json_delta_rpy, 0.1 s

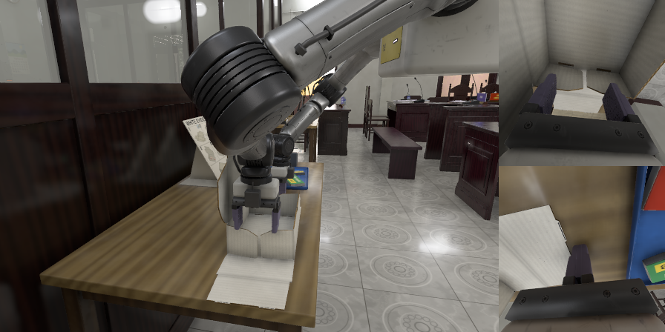R 367 -287 794, 0 0 -100, -3 -100 0, 0. L 365 130 866, 1 0 -100, -100 0 -1, 75. Base. Camera 225 758 1172, 23 -94 -26, -97 -23 -3

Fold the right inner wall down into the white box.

{"right": {"position": {"x": -0.2, "y": 4.0, "z": 0.0}, "rotation": {"roll": 0.2, "pitch": 0.2, "yaw": 0.0}}}
